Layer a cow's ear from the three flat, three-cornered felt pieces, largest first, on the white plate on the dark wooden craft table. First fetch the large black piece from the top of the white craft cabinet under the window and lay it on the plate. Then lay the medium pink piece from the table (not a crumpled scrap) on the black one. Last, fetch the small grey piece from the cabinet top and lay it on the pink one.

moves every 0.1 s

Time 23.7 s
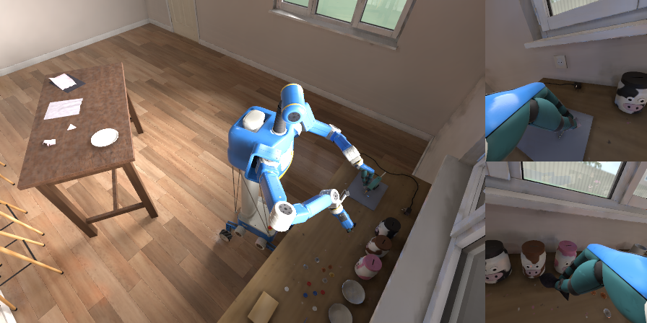C549 R640805402547587513526500403000t517538626i517553626m506544568e542738379 L685808476507587452401500485000t516461626i516447626m506456567e650797572

L511485534500487499500m500500499e500494516
L508488525500490500500
L504493514t499490497
L500497504t499491497i501508497
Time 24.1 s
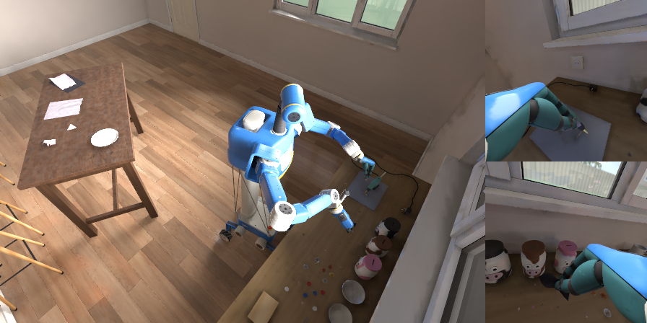C549 R640805402547587513526500403000t517538626i517553626m506544568e542739379 L688805485513587453403500474000t516461626i516447626m506456566e649795578

Lm500500501
hold
hold
hold
B499499498
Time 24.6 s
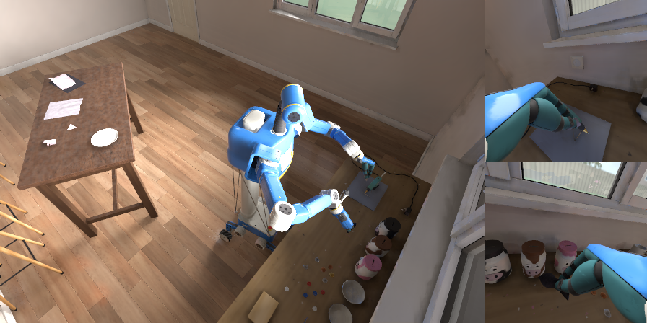C549 R640805402547587513526500403000t517538626i517553626m506544568e542739379 L688805485512588453403500474000t516460626i516446626m506456567e649795578

B495498493
B490496486
B485493478
B480490471
